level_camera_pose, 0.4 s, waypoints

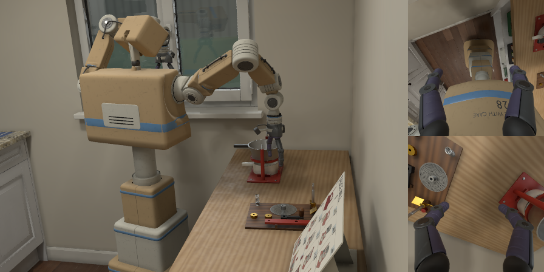R 243 619 1702, -1 100 1, -24 -1 97, 96, tips 0 -61 146, 0 52 147. L -210 361 2140, 0 100 0, 87 0 -48, 126, tips 0 75 146, 0 -74 147. Base. Camera 783, -2 29 96, 100 7 0
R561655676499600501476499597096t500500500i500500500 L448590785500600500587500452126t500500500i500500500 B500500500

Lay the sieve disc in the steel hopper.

R562672651500600501495499600067t500513500i500481500
